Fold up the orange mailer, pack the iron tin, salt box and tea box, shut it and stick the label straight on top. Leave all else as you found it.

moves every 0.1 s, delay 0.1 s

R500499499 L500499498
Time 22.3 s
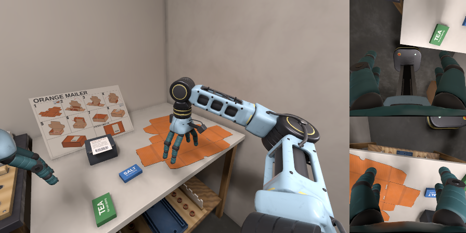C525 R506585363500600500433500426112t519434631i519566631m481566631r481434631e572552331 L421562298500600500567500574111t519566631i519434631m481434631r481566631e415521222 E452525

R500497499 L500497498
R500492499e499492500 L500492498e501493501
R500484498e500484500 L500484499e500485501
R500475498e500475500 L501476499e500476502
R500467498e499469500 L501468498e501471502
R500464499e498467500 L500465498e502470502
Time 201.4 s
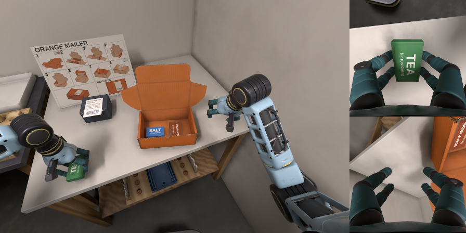C549 R544608350495588547402487514058t518463631i519537631m481537631r481463631e578609274 L411630306500600501404500473044t518530630i519469631m481469631r481530631e373555242 E494548

hold
L500498499
hold
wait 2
L501485499
L503470501500499500500
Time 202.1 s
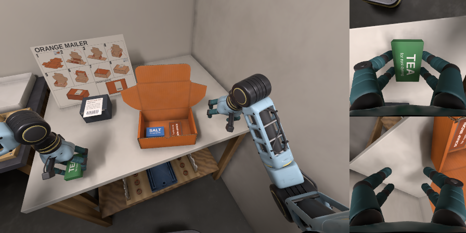C549 R544608350495588547402487514058t518463631i519537631m481537631r481463631e578609274 L411628306500600500404500473044t518530630i519469631m481469631r481530631e373555242 E494548

Re500500501 L512457507500494500500e502488508
L524453514500486500500
L541464524499477500500
L553478532499469500500
L562490537500464500500
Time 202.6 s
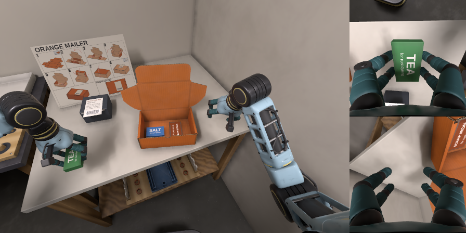C549 R544608350495588547402487514058t518463631i519537631m481537631r481463631e578609275 L417614310500600500407500462044t518530630i519469630m481469631r481530631e374551247 E494548

L566496538500462500500e535490566
L567498539501461500500e541491564
L567498539501461499500e547492560
L567498539501461499500
L568499539501461499500
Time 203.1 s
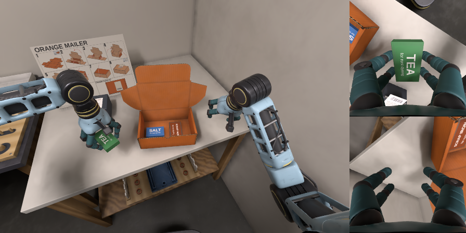C549 R544608350495588547402487514058t518463631i519537631m481537631r481463631e578609274 L441612325499600499438499422044t518530630i519469630m481469631r481530631e388547272 E494548

L568498540501461500500
L567500539501461500500
L565503539502462500500
L560510537502465499500e566508528
L543524529502474499500
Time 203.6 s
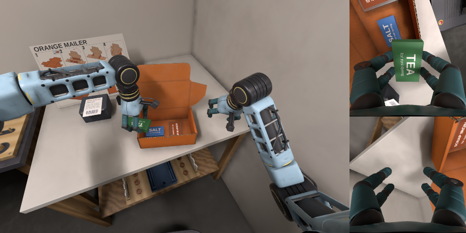C549 R544608350495588547402487514058t518463631i519537631m481537631r481463631e578608275 L467611341499600498486498401044t518530630i519469630m481469631r481530631e411546290 E494548

L525537520
L509545511502493499500
L502544505
L499539501
L498531500
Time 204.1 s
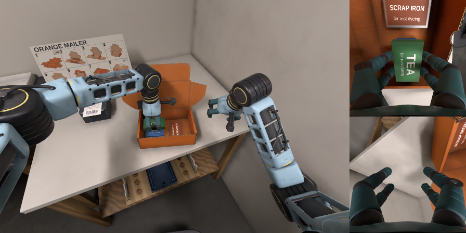C549 R544608350495588547402487514058t518463631i519537631m481537631r481463631e578609274 L478624349500600499509499400044t518530630i519469630m481469631r481530631e426554295 E494548

L499520500
Lt500481495i500531490m500532489r500469489
Lt500494499i500511498m500511498r500489498
Lt500501500i500499500m500499500r500501500
Lt500503500i500497500m500497500r500503500
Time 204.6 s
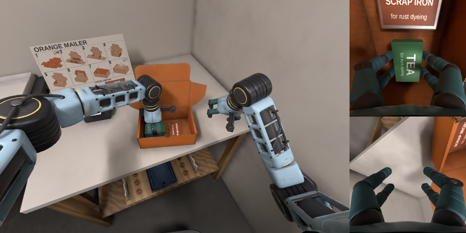C549 R544608350495588547402487514058t518463631i519537631m481537631r481463631e578609274 L478632350500600500510500400045t518530630i519468631m481469631r481531631e427558295 E494548

Lt500504500i500496500m500496500r500504500
Lt500508501i500493500m500493500r500508500
Li500493500
Li500496500m500496500r500505500
Lt500501500i500499500r500502500
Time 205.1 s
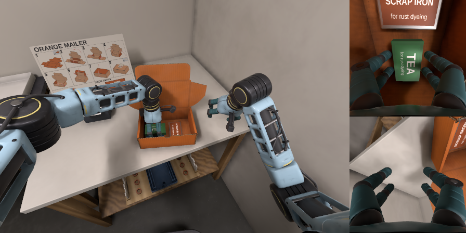C549 R544608350495588547402487514058t518463631i519537631m481537631r481463631e578609274 L478632350500600500509500400061t518539631i519461631m481461631r481538631e427558295 E494548

hold
L500496498
L500480497
L500460496e494479500
L500445494e491470498
L499441492
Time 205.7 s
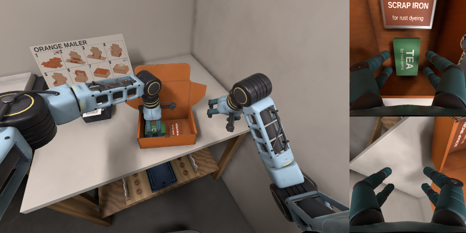C549 R544608350495588547402487514058t518463631i519537631m481537631r481463631e578609274 L478626349500600500509500400064t518540631i519460631m481460631r481540631e426556295 E494548

L500456493
L499474496
hold
hold
hold
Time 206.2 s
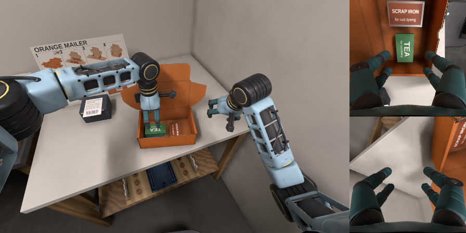C549 R544608350495588547402487514058t518463631i519537631m481537631r481463631e578609274 L478612348501600500509500400064t518540631i519460631m481460631r481540631e423548295 E494548

hold
hold
hold
L499499498
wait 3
L494492496502502496500t500494500i500506500m500506500r500494500
L489483492505504492500t500488500i500512500m500512500r500488500
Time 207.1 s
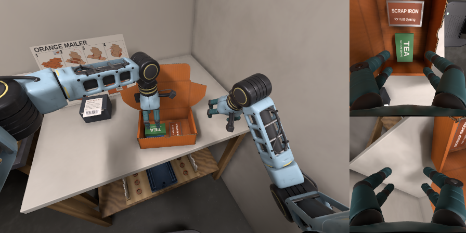C549 R544608350495588547402487514058t518463631i519537631m481537631r481463631e578609274 L478612347500600500509500400063t518540631i519460631m481460631r481540631e423548294 E494548

L483471488508507487500t500488500i500512500m500512500r500488500
L478463484510509483500
L476458483511511480500t500493499i500511498m500511498r500489498
L475456482512511479500t500496500i500504500m500504500r500496500e442496462
L475456485512510478500t500493499i500510498m500511498r500490498
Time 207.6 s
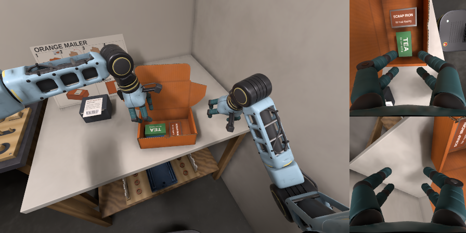C549 R544608350495588547402487514058t518463631i519537631m481537631r481463631e578609274 L472600343520597511500511401033t518525631i519475630m481475630r481525630e406545287 E494548

L476456488511508478500t500484495i500523492m500523492r500477492
L478458497509504477500t500501501i500499501m500498501r500501501
L480460506506499476500
L483463516504493475500
L485465523502489475500
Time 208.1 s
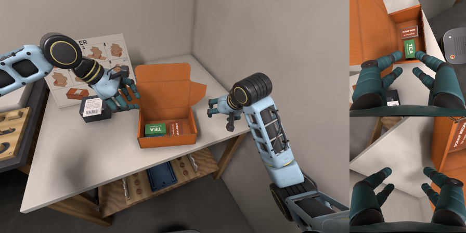C549 R544608350495588547402487514058t518463631i519537631m481537631r481463631e578609275 L464583342549584521499525403025t518522631i519480630m481480630r481520630e388546273 E494548

L487466527501487475500
L488467529500486475500m500499500
L489467533500485475500
L492470537500486476500e504506506
L503481541500490482500e513505516
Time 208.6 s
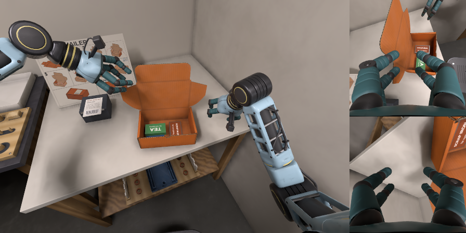C549 R544608350495588547402487514058t518463631i519537631m481537631r481463631e578608275 L459569353570564532524521405030t518523631i519477631m481476631r481523631e385550269 E494548

L515496541500494489500e522504526
L529511533e525504527
L536520522e522507523
L536523511501499500500e517507517
L531520505t500494500i500505500m500505500r500495500
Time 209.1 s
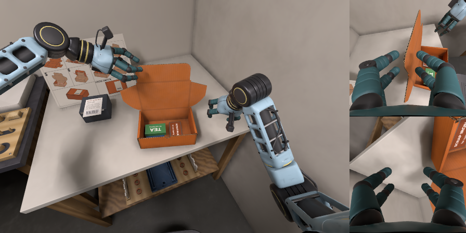C549 R544608350495588547402487514058t518463631i519537631m481537631r481463631e578609274 L467570367575555537533517407030t518523631i519476631m481476631r481523631e392552277 E494548

L521514501
Lt500494500i500505500m500505500r500495500
L505503499t500494500i500505500m500505500r500495500
Lt500494500i500505500m500505500r500495500
Lt500494500i500505500m500505500r500495500
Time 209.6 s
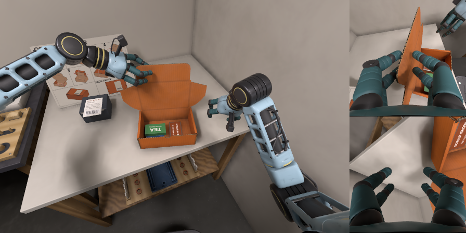C549 R544608350495588547402487514058t518463631i519537631m481537631r481463631e578609274 L473575368575554538534518408015t518515632i519483631m481482631r481517631e395553280 E494548

Lt500494500i500505500m500505500r500495500
Lt500494500i500505500m500505500r500495500
Lt500494500i500505500m500505500r500495500
Li500505500m500505500r500495500
Lt500499499i500500499m500505500r500495500
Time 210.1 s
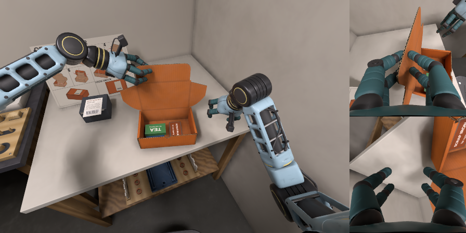C549 R544608350495588547402487514058t518463631i519537631m481537631r481463631e578609274 L473575368575554538534518408001t518507632i519489631m481489631r481510631e395553280 E494548

Lm500500499r500495500
Lt500488494i500516493m500515493r500487493
Lt500478488i500530483m500529482r500475483
Lt500473483i500538473m500538472r500466473
Lr500468475
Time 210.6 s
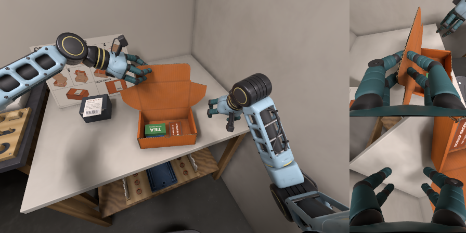C549 R544608350495588547402487514058t518463631i519537631m481537631r481463631e578609274 L473575368575555538534518407000t518504630i519491631m481491631r481504630e395553280 E494548

L500499498501500500500
L501499495504500501500t500476484i500538473
L501500492508500501500
L501501488512501502500
L501501484515502502500
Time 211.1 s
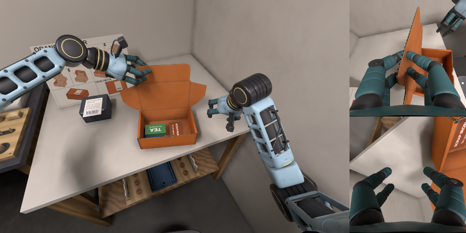C549 R544608350495588547402487514058t518463631i519537631m481537631r481463631e578609274 L473575367575553540533522408000t518503630i519491631m481492631r481504630e394554279 E494548

L502502482517503502500
L502502481519503502500
L502503482522504503500
L502505482526505504500
L501506483530507506500
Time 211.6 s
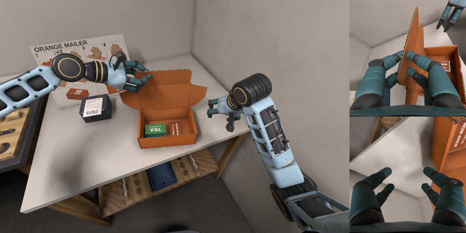C549 R544608350495588547402487514058t518463631i519537631m481537631r481463631e578609274 L474576361575544549529545416000t518503630i519490631m481492631r481505630e388556273 E494548

L501508484533507508500e488513482
L501510486535507509500e490515483
L502512487536507510500t500477486i500538472e493518485
L502514489537506511500e495522486
L501516490537505512500e498527487
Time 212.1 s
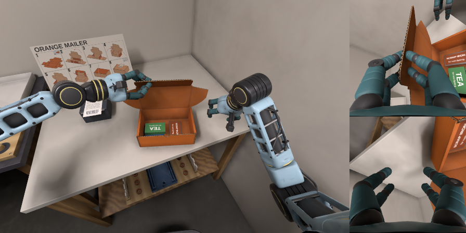C549 R544608350495588547402487514058t518463631i519537631m481537631r481463631e578609275 L474579355576527559516580442000t519502630i519490631m481494630r481506630e383562265 E494548

L501517493537504513500e501534487
L502518495537503514500m500534474r500465473e506545486
L502518497537502514500e514558483
L501519499538500514500e523569479
L499518501538498513500
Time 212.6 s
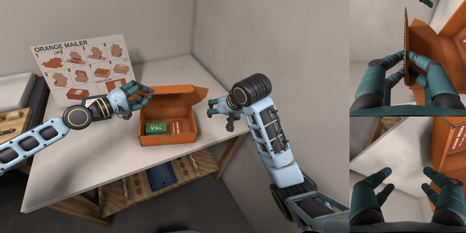C549 R544608350495588547402487514058t518463631i519537631m481537631r481463631e578609275 L476585353577509563498599488000t519503630i519490631m481494630r481507630e384576260 E494548

L498518502537497513500
L497518505537496512500
L497518506536495512500m500532475
L497516506532494509500
L497513505525495507500t500482489i500530481m500525483r500471481
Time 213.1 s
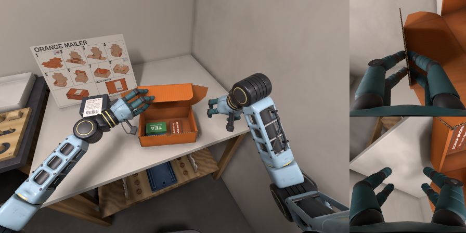C549 R544608350495588547402487514058t518463631i519537631m481537631r481463631e578609275 L475590354576489564482591537000t519503631i519491630m481495630r481507631e401605250 E494548

L498506502511497503500t500493497i500511495m500509495r500489495
L498499500495499499500t500501500i500499500m500499500r500501500
L500492497480501495500t500503500i500497500m500497500r500503500e462474510
R499498500500499500500t500494500i500506500m500506500r500494500 L500488495471503492500t500505500i500495500m500496500r500505500e444455517
R496491501500495502500t500487500i500513500m500513500r500487500 L499486494467503490500t500518499i500484500m500484500r500516499e440442521
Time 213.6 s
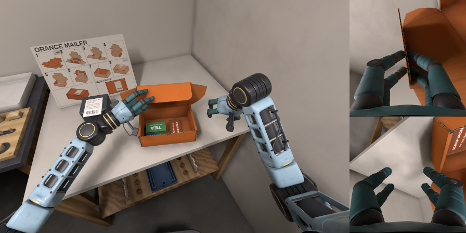C549 R544608350495588547402487514058t518463631i519537631m481537631r481463631e578609275 L475591355575488566480590539002t519506631i519487631m481491630r481510631e407610248 E494548

R493482502501490504500t500489500 L497485495466502490500t500516500i500483500m500481500r500512500
R489472504502484506500e505487516 L491483494465501489500i500485499m500488500
R486464506502479508500e513479521 L484481491465501489500t500503500m500497500
R483458507503476509500e519472524 L475478486465500489500i500496499
R482455507503475510500e521467525 L470477482468499490500i500500499
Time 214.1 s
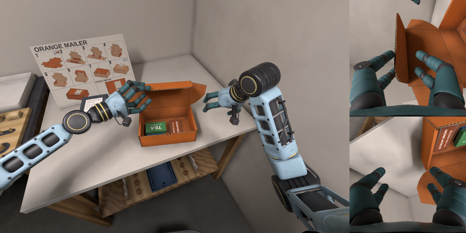C549 R540599352481587546402481496082t518451631i519549631m481549631r481451631e579605279 L472585353576507565495600495038t519522631i519467631m481476631r481522631e386585255 E494548

R482454507503474510500e521465524 L469479480473499492500i500507500
R482454507502474510500e519463524 L472482480481500494500t500508500i500502501m500493500r500508500
R482455508502474510500e516462523 L481486488490503500500t500520500i500489501m500481500r500520500
R482455510502474511500e507464523 L490490497498506506500t500526500i500480500m500475500r500526500
R479457518501476510500 L496492506504510513500t500519500
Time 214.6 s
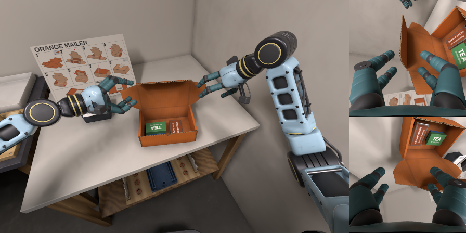C549 R532582355456582537412470462083t518451631i519549631m481549631r481451631e587592289 L461578346577520561502594466055t519536631i519464631m481466631r481534631e377570249 E494548

R476461527498479509500 L498493511507513518500
R471472538495485506500 L499492513509515521500i500495500
R468484544493491504500 L498492513510516522500m500498500
R467497540494497502500 L498491513510516522500
R468505529 L499491512510515521500
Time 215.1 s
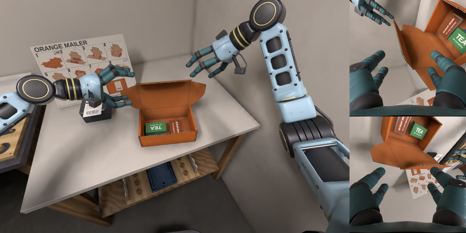C549 R521570368441578520427459445083t518451631i519549631m481549631r481451631e579577300 L460576350580534549473594478083t519550631i519450631m481451631r481549631e380570256 E494548

R477507516499501500500 L500493509507511516500
hold
hold
hold
hold
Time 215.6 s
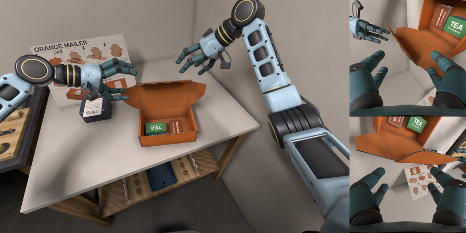C549 R514572373441578519427457446083t518451631i519549631m481549631r481451631e571572304 L460575353579544542456589489084t519550631i519450631m481450631r481549631e383568263 E494548

hold
hold
hold
R502500499
L502499499
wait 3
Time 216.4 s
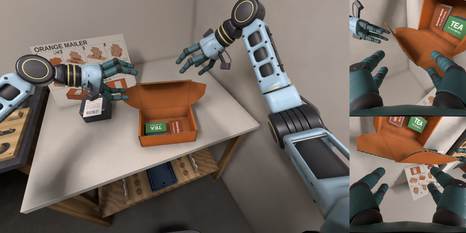C549 R514572374441578519427458446083t518451631i519549631m481549631r481451631e571572304 L460575354579544543456589489084t519550631i519450631m481450631r481549631e384568263 E494548

hold
L500497503503505507500
L499495508506510513500
L499493512509514519500
L500492513510515521500
L500491513510515522500
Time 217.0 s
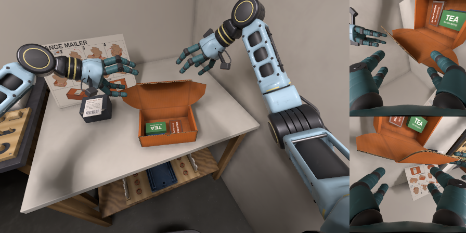C549 R514572374441578519427458446083t518451631i519549631m481549631r481451631e571572304 L460574356577552538444583499084t519550631i519450631m481450631r481549631e386567268 E494548

L500491513510515523500
L500491513511515523500
L500492513511516523500
L501492514511516523500
L505494516510515522500
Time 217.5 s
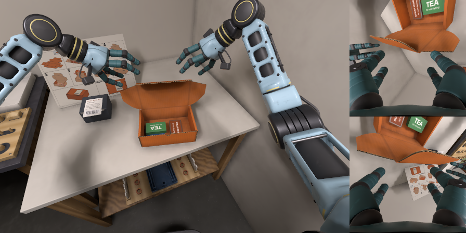C549 R514572374441578519427458446083t518451631i519549631m481549631r481451631e571572304 L459571362565569531424561524084t519550631i519450631m481450631r481549631e394561278 E494548

L513499519508511517500
L520505520505507512500e529486521
L519507515
R500499499
hold
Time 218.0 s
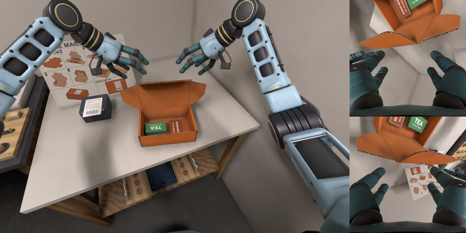C549 R514572373441578519427458446083t518451631i519549631m481549631r481451631e571572304 L464572369555578529419543539084t519550631i519450631m481450631r481549631e404554286 E494548

hold
L500499499
hold
hold
R500504501 L500504500500499499500
R500509503500501501500 L499509501500497498500
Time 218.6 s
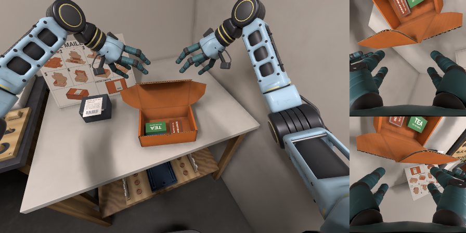C549 R514572374441578519427458446083t518451631i519549631m481549631r481451631e571572304 L465572369555578529418543539084t519550631i519450631m481450631r481549631e405554287 E494548

R499515506499501502500 L498516503500495497500
R499519508500501503500t500498500i500502500m500502500r500498500 L497520504500495497500t500501500i500499500m500499500r500502500
R499522505501497500500 L499522501501499500500
R499523500504494497500 L500523497503504504500t500502500m500498500
R499521495507492496500 L502521493506507506500i500499500
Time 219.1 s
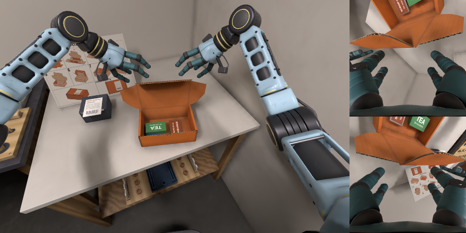C549 R514578376439577519428456447085t518449631i519550631m481550631r481450631e570574304 L464578371556577532418545535085t519550631i519449631m481450631r481550631e404557286 E494548

R500519492509493497500t500501500i500499500m500498500r500501500 L502519492508506506500t500499500i500502500m500502500r500499500
R501516492512497501500t500505501i500493501m500493501r500507501 L501515492512502502500t500499500i500501500m500501500
R502512493514501505500t500508501i500487501m500487501r500513501 L500512493515498499500i500501500
R502509494515504505500t500499500i500499500m500502500r500499500 L500508494516496498500
R503506495513507503500t500498499m500503499r500497499 L500505494513494500500i500502500m500502500r500499500
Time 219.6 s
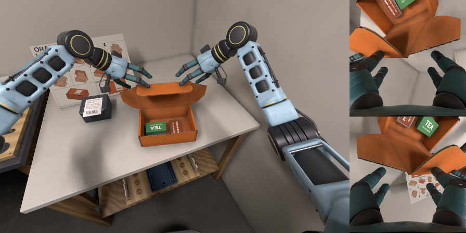C549 R514585375439575524431464437081t518453632i519550631m481545632r481455632e574581300 L464585369553575538418536544086t519551631i519448631m481450631r481550631e399562283 E494548

R503504495509511502500i500499499m500506499r500494499 L500503493508490500500t500495500i500509501m500508501r500492501
R503502493504514501500t500502499i500495500m500500499r500500499 L499502492504486500500t500489500i500519501m500518500r500483500
R503501492500517501500t500506500i500488501m500490500r500510500 L499501492500482499500t500480499i500533498m500531497r500469497
R503501491497519501500t500515500i500477500m500477499r500523499 L498501491497481499500t500477497i500538494m500533493r500467493
R501501491495518501500t500524498i500464495m500464494r500536494 L499502492496482498500t500505500i500500499m500489500r500510500e498495499
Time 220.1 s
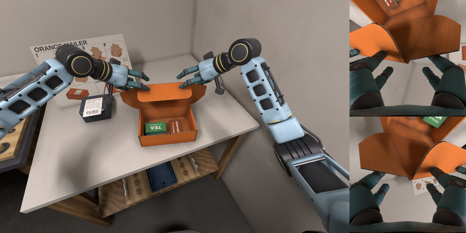C549 R515586373442570541423469444078t518454631i519548631m481546631r481454631e579589294 L464586367547570554412532536067t519539631i519456631m481467631r481534631e393564277 E494548

R500501492495517502500t500525496i500465492m500467492r500533492 L500503493495483498500t500508501i500497500m500483502r500517502
R500501493495515502500t500515497i500476494m500484495r500516495 L501502493495485497500t500512500i500490500m500480502r500520502
R500502494495514503500t500513497m500492498r500508498 L502501493496486496500t500504500i500497500m500494500r500506500
R499502495495512503500t500506499i500489498m500504502r500496502 L503500494496488496500t500501500
R498502496495511503500t501499501i500499501m500514505r500486505 L502500495496489495500t500497500i500504500m500503500r500497500
